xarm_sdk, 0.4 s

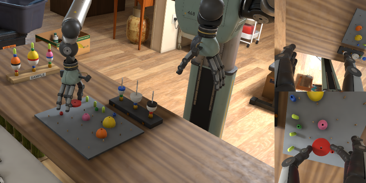R 572 -333 74, -2 14 -99, 99 14 0, 48, tips 0 -31 145, 23 87 141, 0 35 147, -23 86 141. L 527 189 346, 0 0 -100, 0 -100 0, 126, tips 0 76 145, 23 -74 147, 0 -74 147, -23 -74 147. Base. Camera 1559 603 844, -75 -47 -46, -57 82 8
right.set_servo_cartesian([572.1, -333.0, 74.2, 180.0, -7.8, 98.3])
right.set_gripper_position(323)
right.move_thumb(0.0, -30.7, 144.9)
right.move_index(23.0, 87.2, 140.6)
right.move_middle(0.0, 34.9, 146.7)
right.move_ring(-23.0, 86.2, 140.5)
left.set_servo_cartesian([527.2, 188.8, 345.9, -180.0, 0.2, 0.0])
left.set_gripper_position(850)
left.move_thumb(0.0, 75.7, 144.9)
left.move_index(23.0, -74.0, 146.5)
left.move_middle(0.0, -74.1, 146.5)
left.move_ring(-23.0, -74.0, 146.5)
base.move(0.0, 0.0, 0.0)

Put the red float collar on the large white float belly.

right.set_servo_cartesian([531.5, -295.3, 154.2, 180.0, -7.6, 108.9])
right.set_gripper_position(223)
right.move_thumb(0.0, -26.7, 144.2)
right.move_index(23.0, 87.2, 140.5)
right.move_middle(0.0, 28.1, 145.8)
right.move_ring(-23.0, 86.3, 140.2)
left.set_servo_cartesian([527.1, 188.9, 345.9, -180.0, 0.2, 0.0])
